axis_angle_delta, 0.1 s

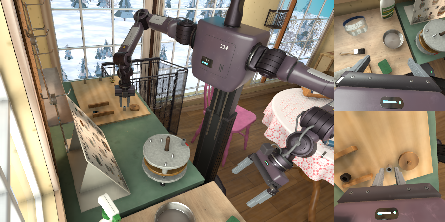R 305 -417 55, 0 0 -100, -81 58 -1, 30. L 492 393 259, 44 -36 -83, -64 -77 0, 110. Base. Camera 1032 480 836, -64 -51 -57, -67 73 11

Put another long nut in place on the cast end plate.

right position: 0.0 0.0 -1.4; rotation: -0.09 -0.83 -0.56 0.1
left position: 0.0 0.0 0.0
base: 0.0 0.0 0.0
